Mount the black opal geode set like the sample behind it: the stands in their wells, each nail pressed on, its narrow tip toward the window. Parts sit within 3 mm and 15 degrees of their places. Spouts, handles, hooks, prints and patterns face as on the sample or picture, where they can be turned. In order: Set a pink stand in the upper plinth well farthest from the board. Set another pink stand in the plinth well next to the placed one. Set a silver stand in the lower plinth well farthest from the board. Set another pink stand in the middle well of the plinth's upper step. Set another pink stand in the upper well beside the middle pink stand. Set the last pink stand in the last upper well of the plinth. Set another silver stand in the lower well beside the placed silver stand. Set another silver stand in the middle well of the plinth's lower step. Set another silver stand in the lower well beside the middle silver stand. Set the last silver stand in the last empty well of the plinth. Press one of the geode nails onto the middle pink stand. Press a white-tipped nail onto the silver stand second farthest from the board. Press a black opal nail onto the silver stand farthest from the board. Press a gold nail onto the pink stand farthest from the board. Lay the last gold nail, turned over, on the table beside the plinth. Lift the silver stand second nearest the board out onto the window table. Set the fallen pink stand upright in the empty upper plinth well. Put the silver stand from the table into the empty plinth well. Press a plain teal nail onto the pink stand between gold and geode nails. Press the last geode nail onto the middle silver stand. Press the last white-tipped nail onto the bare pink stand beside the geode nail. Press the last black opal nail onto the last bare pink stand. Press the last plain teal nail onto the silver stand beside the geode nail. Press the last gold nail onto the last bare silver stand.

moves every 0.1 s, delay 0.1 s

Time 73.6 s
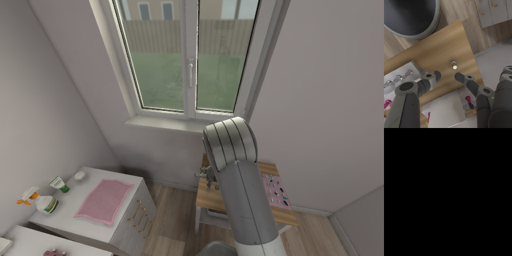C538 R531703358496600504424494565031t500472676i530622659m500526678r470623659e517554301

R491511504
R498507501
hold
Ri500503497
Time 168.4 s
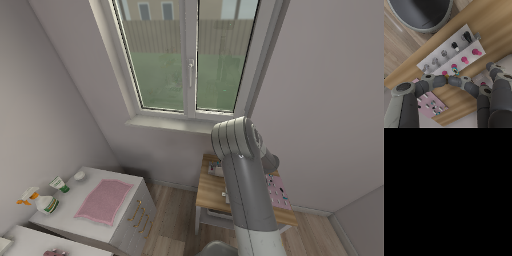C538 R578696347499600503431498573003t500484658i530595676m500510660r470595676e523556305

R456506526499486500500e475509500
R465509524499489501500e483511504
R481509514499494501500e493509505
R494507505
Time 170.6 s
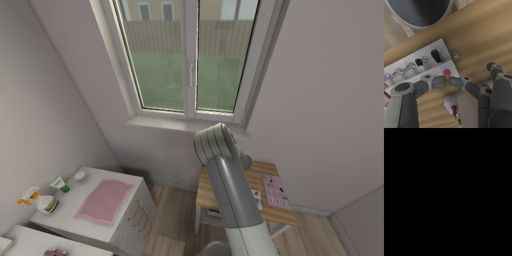C538 R563709356499600502422498563004t500484654i530600674m500511657r470599674e515565312

R499498500499495500500i500512493r500512493
R499497499499486500500i500510494r500510494
R500498499499476500500t500504499i500508495m500494498r500507495
R501499499500474499500e509494499
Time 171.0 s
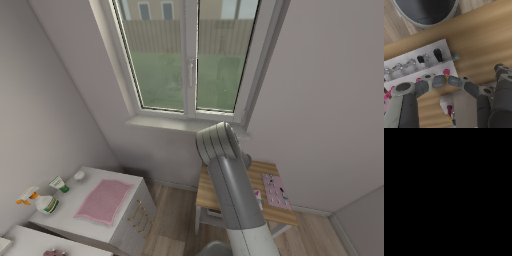C538 R563707355499600500411499545002t500483658i530612667m500509660r470612667e518563310

R500500499500478499500i500503498r500503498
R500501500500487499500
R500501500
hold
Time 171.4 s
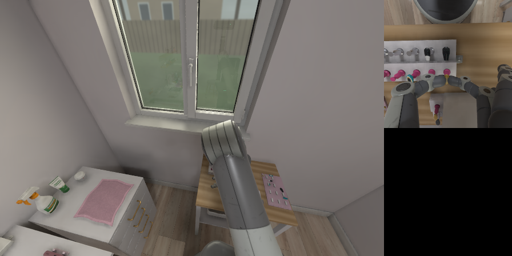C538 R562708355500600500403500525002t500483658i530615665m500509660r470615665e520562310

hold
R500498500
R500496500i500500499
R500496500r500499500
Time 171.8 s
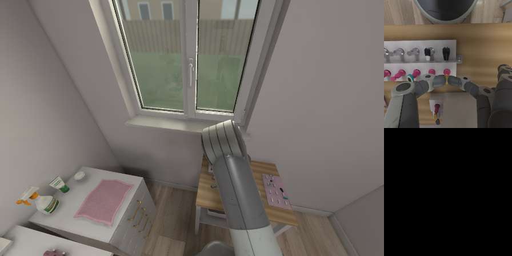C538 R562707355500600500403500526002t500483658i530615665m500509660r470615665e519561309

Ri500498501r500499501
Ri500498502r500498502
Ri500496503r500497502
Ri500496503r500499501
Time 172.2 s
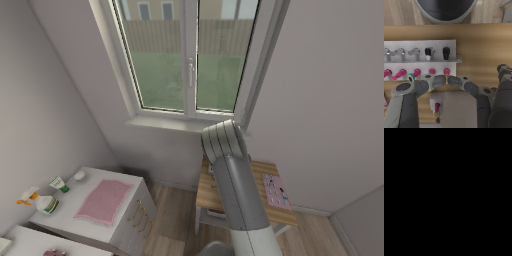C538 R562707355500600500403500526002t500483658i530612667m500509660r470612667e519561309

Ri500496503r500501499
Rt500503499m500496498r500499500
R500503500t500501499i500501500m500499499r500498501
R500505500t500499500i500502498m500501500r500503498
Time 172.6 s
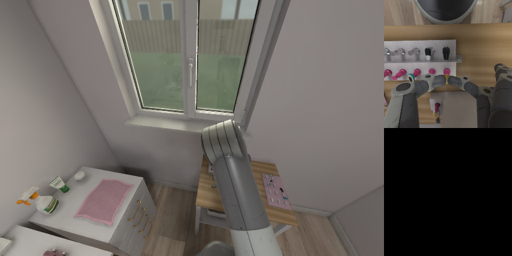C538 R562707355500600500403500526003t500483658i530610669m500509660r470608670e519561310

R500504500t500498500m500502500r500505496
Rt500496500m500504500
Rt500495500m500505500r500501499
Rt500490501i500507495m500510500r500506495
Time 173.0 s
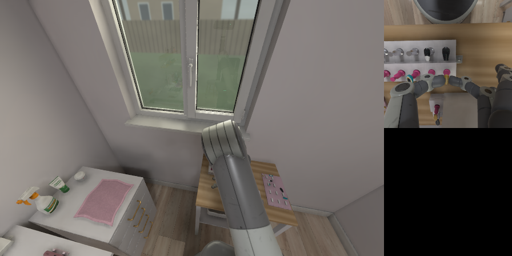C538 R562708355500600500403500526010t500480658i530612667m500514660r470613667e520562310

Rt500492500i500509493r500509493
Rt500498500i500509493r500510492
Ri500507494
Rt500499500i500505496m500504500r500504496
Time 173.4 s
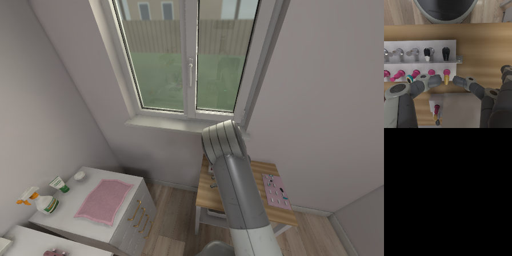C538 R562708355500600500403500526022t500475658i530621660m500521660r470622659e520562310

R500498500m500504500
R500495499r500502498
R500491495
R498488488i500501500
